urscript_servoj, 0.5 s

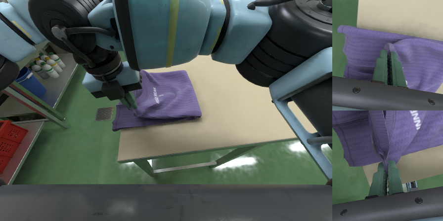R joints 137 -8 -86 82 -80 102 83, 430 102 905, 2 -14 -99, 14 -98 14, 5. L joints 133 22 -86 66 -82 93 53, 643 129 905, 2 -14 -99, 13 -98 14, 4. Torso joints 280. Base. Head 0 55. Camera 224 0 1170, 57 0 -82, 0 -100 0
servoj([2.3908, -0.1415, -1.5049, 1.4373, -1.3879, 1.7767, 1.4430]) # right
rq_move(244) # right
servoj([2.3131, 0.3855, -1.4993, 1.1565, -1.4247, 1.6163, 0.9220]) # left
rq_move(245) # left
set_torso([0.280])
set_base([0.000, 0.000, 0.0000])
set_head([0.0000, 0.9607])

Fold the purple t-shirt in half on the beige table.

servoj([2.3754, -0.1828, -1.5204, 1.4036, -1.4034, 1.7587, 1.4461]) # right
rq_move(255) # right
servoj([2.2959, 0.4224, -1.5024, 1.1850, -1.4239, 1.6149, 0.9042]) # left
rq_move(241) # left
